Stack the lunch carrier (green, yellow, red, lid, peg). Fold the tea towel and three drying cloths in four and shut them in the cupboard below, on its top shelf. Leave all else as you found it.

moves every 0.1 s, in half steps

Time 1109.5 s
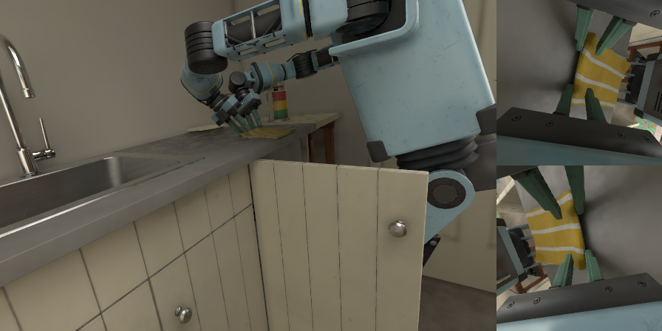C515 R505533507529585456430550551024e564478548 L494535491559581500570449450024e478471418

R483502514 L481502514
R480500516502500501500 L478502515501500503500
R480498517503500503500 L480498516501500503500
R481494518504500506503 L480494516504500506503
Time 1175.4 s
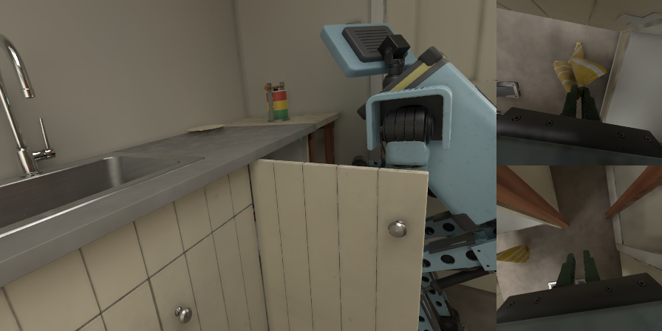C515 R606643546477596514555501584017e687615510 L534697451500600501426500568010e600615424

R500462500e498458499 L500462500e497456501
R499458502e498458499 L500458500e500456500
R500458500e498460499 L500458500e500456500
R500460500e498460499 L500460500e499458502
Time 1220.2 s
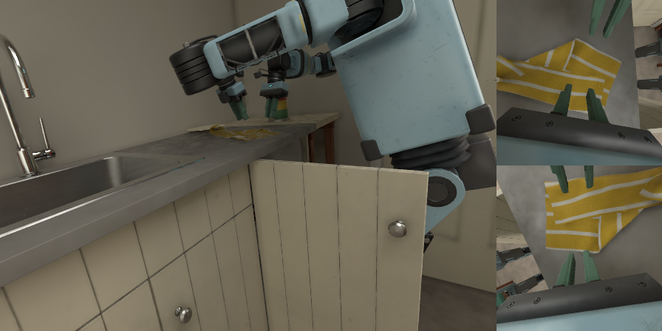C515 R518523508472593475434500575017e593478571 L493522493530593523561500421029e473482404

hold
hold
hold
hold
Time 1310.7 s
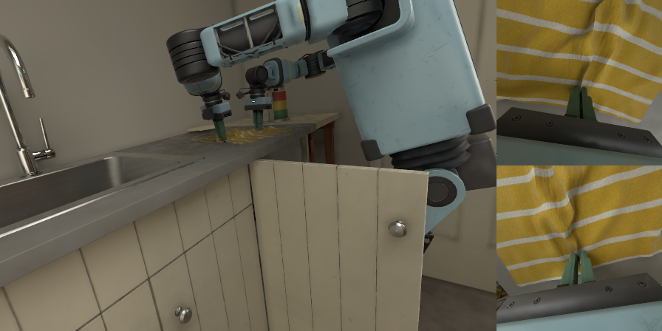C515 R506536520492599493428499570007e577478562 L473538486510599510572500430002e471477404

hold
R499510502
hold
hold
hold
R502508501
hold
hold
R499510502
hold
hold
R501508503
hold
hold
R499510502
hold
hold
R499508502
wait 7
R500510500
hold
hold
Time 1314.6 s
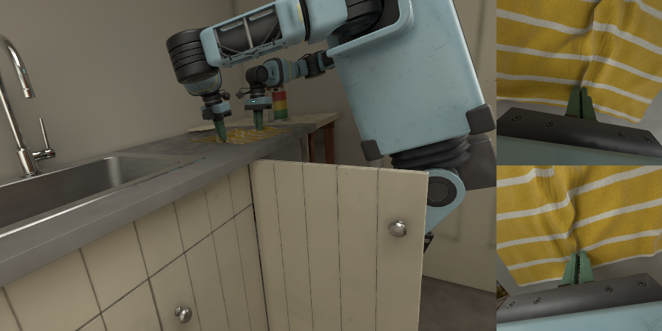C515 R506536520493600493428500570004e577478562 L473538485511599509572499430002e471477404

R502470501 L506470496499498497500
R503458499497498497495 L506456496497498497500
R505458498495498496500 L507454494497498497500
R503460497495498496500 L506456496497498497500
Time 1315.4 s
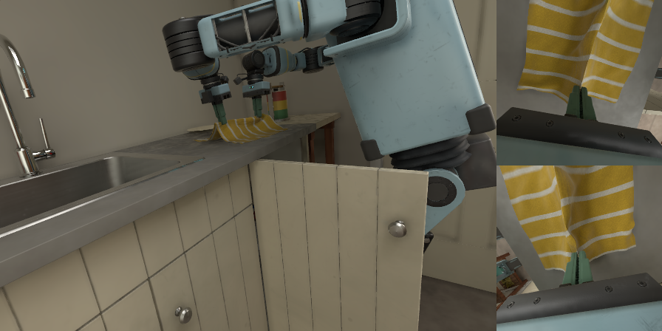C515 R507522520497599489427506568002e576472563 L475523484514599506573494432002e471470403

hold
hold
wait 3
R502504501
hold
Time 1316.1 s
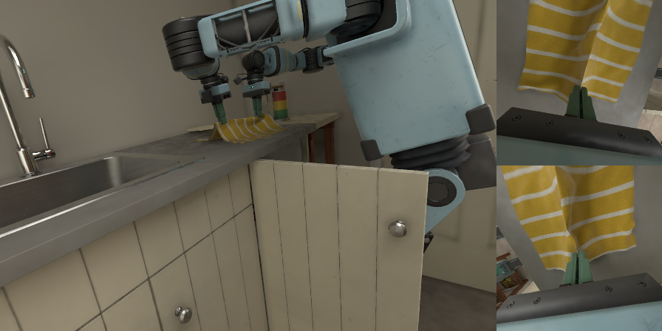C515 R508522520497599489427506568002e576472563 L475523484514599506573494432002e471470403

hold
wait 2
R501494498 L501496498
R503484497 L503486497
R509466493498498499500 L510464491499498497500
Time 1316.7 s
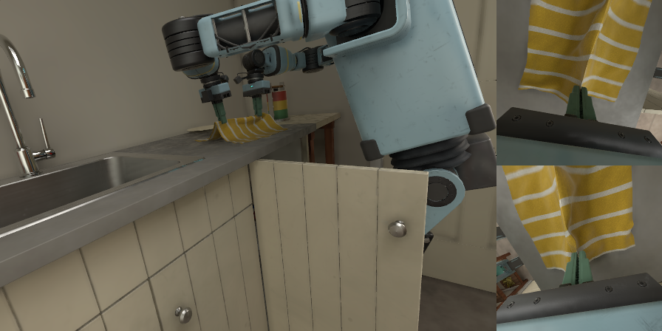C515 R508521520497599489427506568002e576472563 L475522484514599506573494432002e471470403

R513448490497498497500 L516446487497496497500e497470492
R516434487497498497500 L520434484497496497500e497462492
R519428486497496497500e501460503 L523428482497498497500
R522430483495496496500 L526430479495498496500
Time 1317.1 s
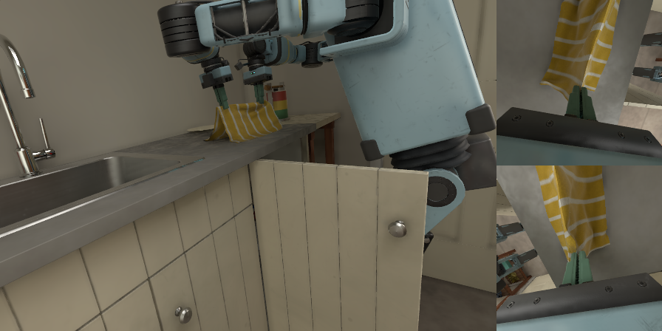C515 R512507517499599487425508566002e577465564 L480508481516599505575492434002e470463401

R526436481495496496500 L532438477495496496500
R537454474496496494500 L542456468494496493500
R547470466494496493500 L551470461494496493500
R554482460493496491500 L560482456494496493500
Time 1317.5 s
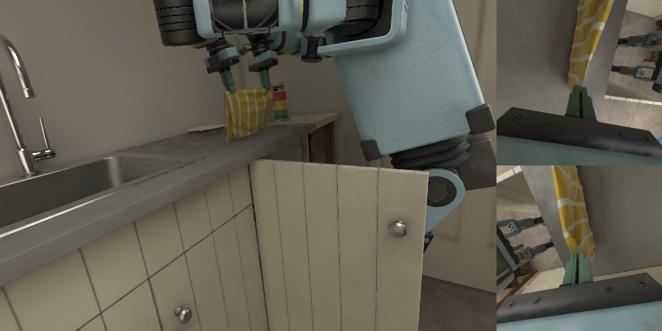C515 R518497512503599484424512564002e578461565 L487498475519598502576487436002e470459397

R557486459493496491500 L563486453494496493500
R557490457494496493500e510494507 L563490453493496491500e498494473
R557492457494496493500 L561492454493496491500e499492476
R557494459494496493500 L560496456494498493500
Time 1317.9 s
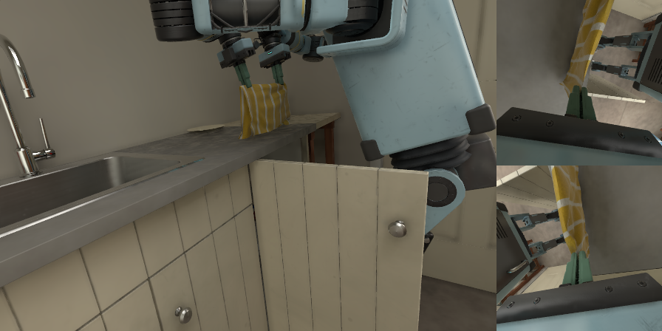C515 R532494502509598480423520560002e580460566 L502495464525597499577479440002e469457391

R557498459494498493500 L559500458494498493500
R557502459495498491500 L559502458494498493500
R554504460495498491500 L557504457494498493500
R551506463494498493500 L553508462494498493500
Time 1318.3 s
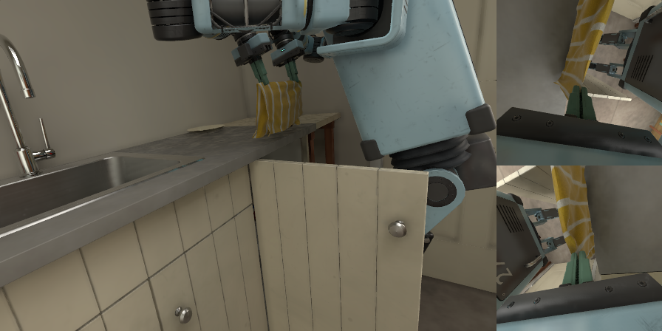C515 R544494493515596477423526558002e581461566 L515495454529596495577474442002e469458387

R545512467494498493500 L546514468497500492500
R531526478 L531524478496500494500e499510491
R516538487495500496500 L516536487e499514493
R507546494e507524503 L507546494497500497500e500524496
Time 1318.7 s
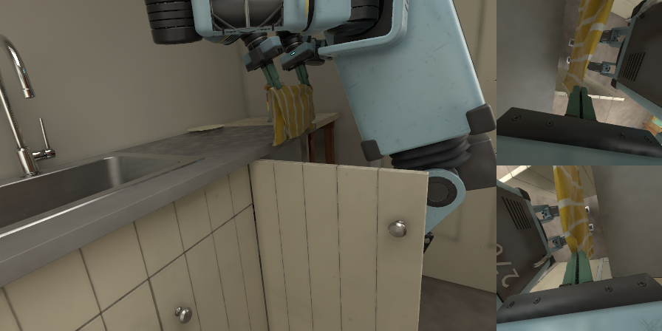C515 R551498488518595474423530557002e581465567 L522499449532594493576470443002e469461385

R503550497497500497500 L503550499497500497500e500530496
R502550501 L500552500497500497500e501528498
R502548501499500497500 L500548500
R500530500 L500530500
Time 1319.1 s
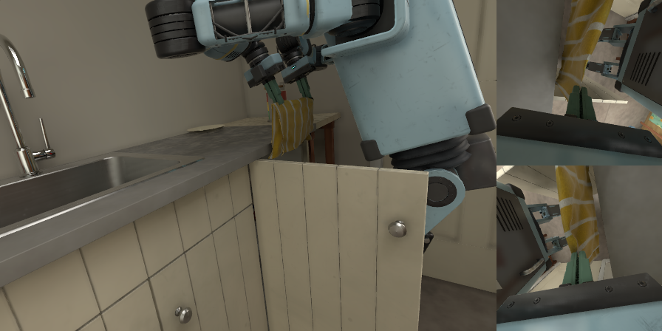C515 R552509488520594472424533557002e582471567 L523510449535593491575467443002e469467385

hold
R500500500
hold
hold
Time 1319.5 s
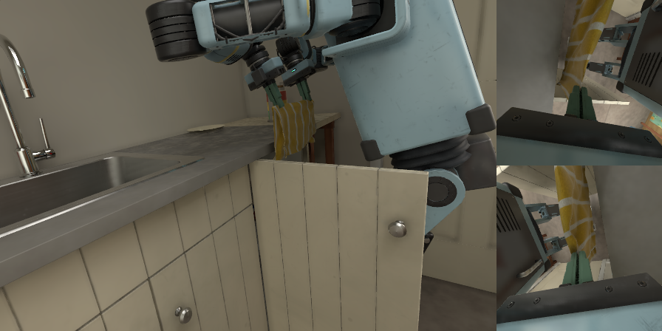C515 R552512488520594472424533557002e582472567 L523513449535593491575467443002e469468385

hold
R500498500
R497498501 L500498500
hold
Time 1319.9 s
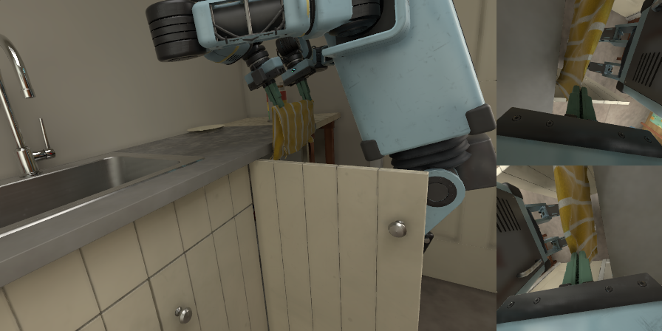C515 R552511488520594472424533557002e582471567 L523512449535593491575467443002e469467385

hold
hold
R499518502498500499500 L497520503499500497500
R495538507497500497500 L493538506497500497500
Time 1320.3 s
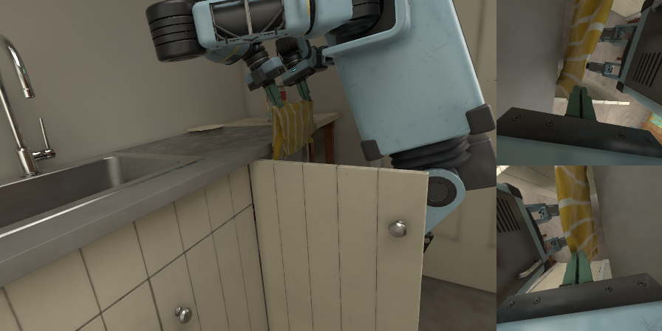C515 R552513488520594472424533556002e583472567 L523514449535593491575466443002e469468385

R483542514496500494500 L483540514496500494500
R474534521495500496500 L473532523496500494500
R467528527495500496500 L467530527496500494500
R463526530496500494500 L464526528495500496500
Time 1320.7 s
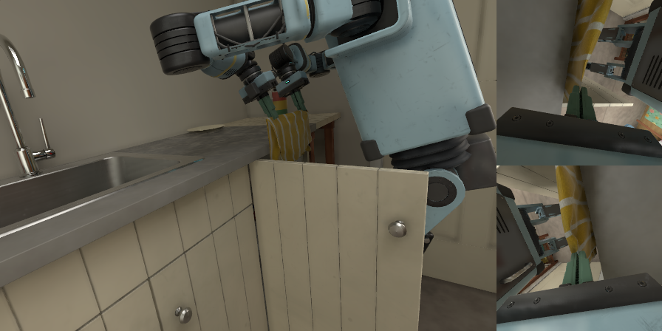C515 R547520492524592469426538555002e584478567 L519521453539591488574462444002e470473387

R463524530496500494500 L461524529495500496500
R463524530497500497500 L461522531497500497500
R462520532499500497500 L462518532499498497500
R461516531499500497500 L462514532499500497500e501500524
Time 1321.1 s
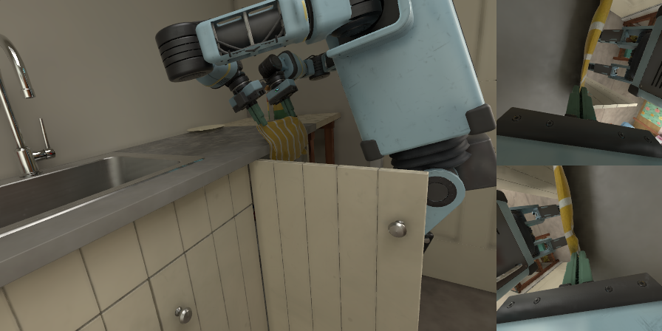C515 R538526499528590467427542554002e583480566 L509526460542590486572457446002e470476392

R461514531 L461512531
R460512533e487496495 L460512533
R460510533500500500500e486494492 L460512533
R460512533e484498491 L460512533498500499500
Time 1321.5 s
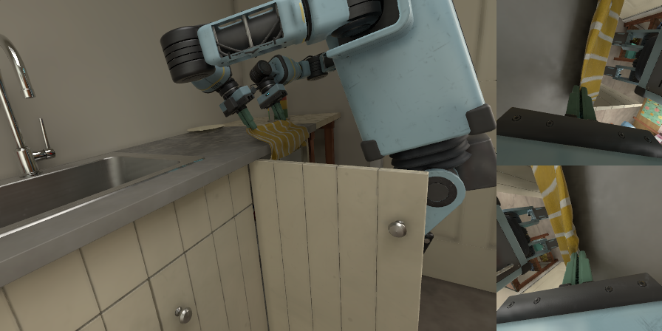C515 R529528506529589466428544554002e580480564 L501529467543589485572456446002e471476398

R460512533e483500488 L461512531
R461512531e481502488 L461512531
R461508531e481498488 L460508533
R463512530e479500487 L463512530
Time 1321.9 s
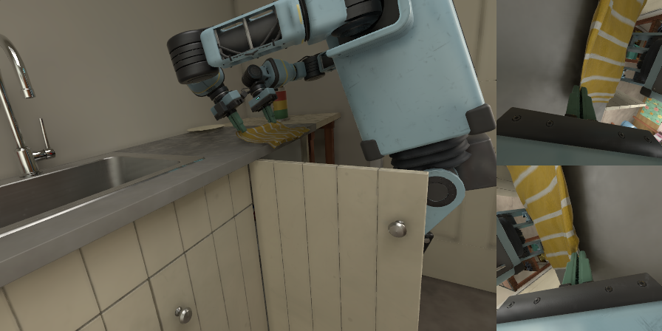C515 R521531513529589466428544554002e576480561 L492532474544589484571455446002e472477406

R462510532e480498485 L463510530502500501500
R462510532e478498484 L462508532
R462510532 L463510530
R463512530502500501500 L463512530501498503500
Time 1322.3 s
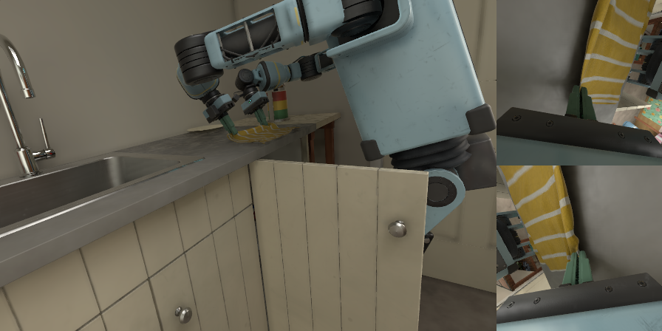C515 R512533520529589466428544554002e571480558 L484534481544589485571456446002e474477413

R467508527 L466508529
R470508524 L470506524
R480506517501500503500 L480506516
R487504510 L490504509
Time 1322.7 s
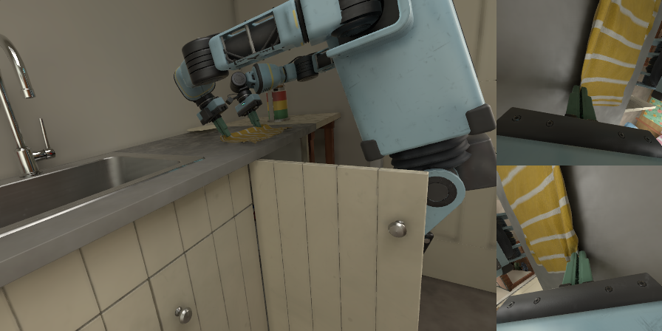C515 R506534525528590466428543554003e567480554 L477536486543589486572457446002e476478420

L496500505
hold
L500500500
hold
hold
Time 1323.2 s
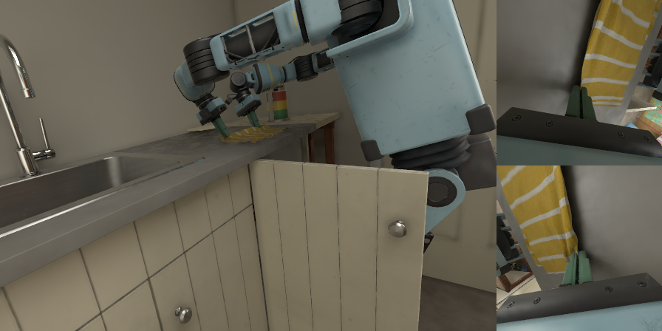C515 R505535525528590466427543554003e566480554 L477536486542589486573457446002e476478421

hold
hold
R500500500500500500510 L500500500500500500510
R499500502500500500506 L499498502500500500507
R499498502500500500505 L497498501500500500511
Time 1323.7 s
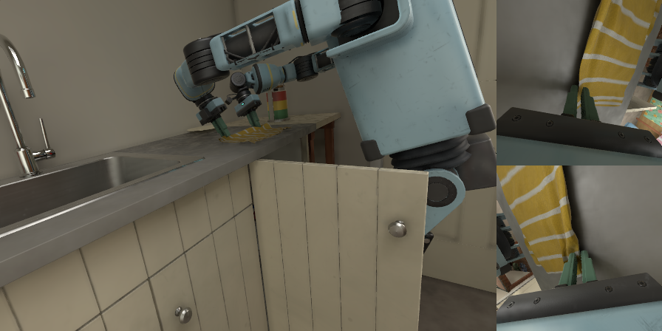C515 R505535526528590466427543554008e566480554 L477536486542589486573457446009e476478421

R497498501 L497498501
R497498501500500500509 L499498502500500500508
R497498503 L497496503
R493498506502500501500 L493498506
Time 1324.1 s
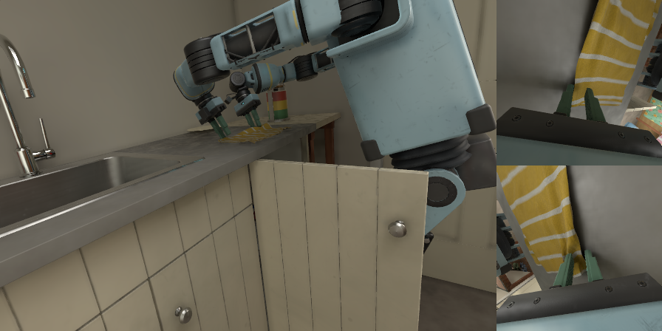C515 R505534526528590466427543554023e566480553 L476535487542589486572457446022e477477421

R487496510 L489498511501500503500
R484496513503500503500 L486494513503500503500
R483490514504500506500 L481490514505500504500
R484484513506500507500 L482484512506500507500
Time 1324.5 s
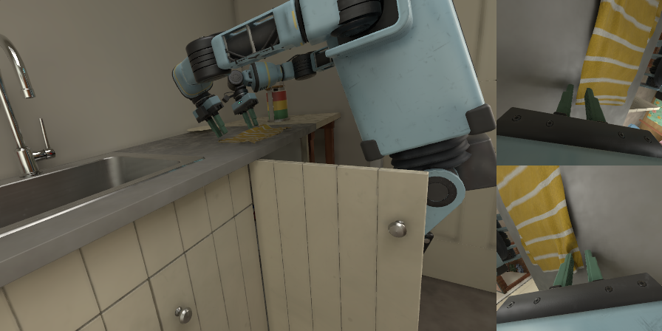C515 R501532529525592469426539555023e564478552 L472533490540591488574460445022e478476424

R487470510509500510500 L487470510508500512500
R491458505511500515500 L493458506511500515500e485468474
R496450505512500518500 L497452503513500516500e484464467
R499454502511500515500 L497454501511500515500
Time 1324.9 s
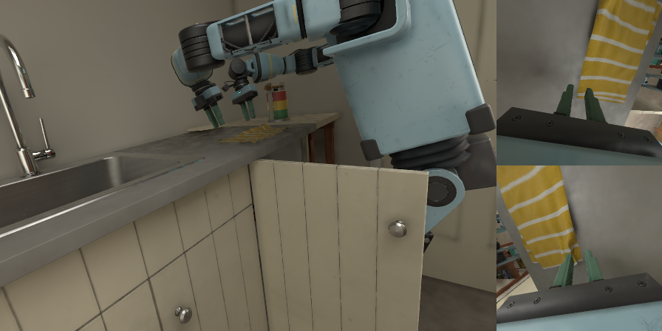C515 R500523530514596477422526558023e567473555 L471524491529595496577474442022e475470419

R500468500507500509500 L499468502509500510500
R498484499504500506500 L499482502504500506500
R497494501 L498494499501500503500
L500498500
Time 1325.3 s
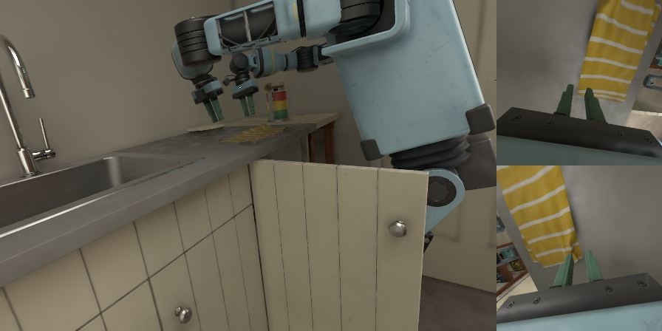C515 R499520530510597479422521558023e569471557 L471521491525597498578479442022e474467416

hold
hold
R500500500500498500500 L503500499502498501500
R498500499501494503504e497492501 L508500497502494501504
R495500496500486504500 L518500493503486503500
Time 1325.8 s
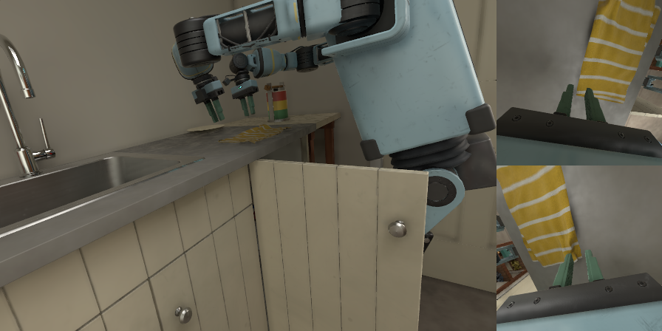C515 R499520530510597480420520557027e569470558 L472521491525597500580479443023e473468415

R496498494499478506505 L528500490504478506508
R493498491501474507500 L533498488506472507500
R492500492502472510504 L539498486508470508505
R491500492502470510500 L539500486508470506500
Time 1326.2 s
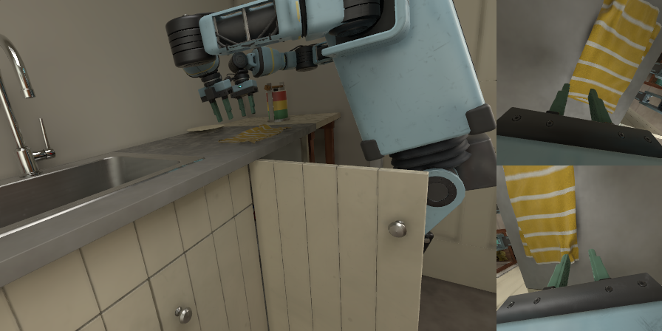C515 R498519528508598482410515541036e568470557 L479521488519598508590486459036e471468406

R491498490501470509505 L540500487508470506505e492494462
R491498490501470509500 L539498486506470507500
R492500492501470509505 L539498486506470507504
R492500492501470509500 L539500486508468508500
